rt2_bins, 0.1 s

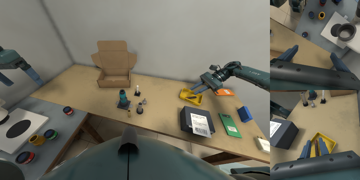R 479 -391 77, -9 73 -68, 99 15 3, 27. L 408 430 243, 0 0 -100, 0 100 0, 110. Base. Head -3 46. Camera 110 -4 481, 70 -3 -72, -5 -100 0

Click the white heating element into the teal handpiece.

0 130 140 130 120 125 136 193 128 128 128 128 128 128 0 128 128 128 128 128
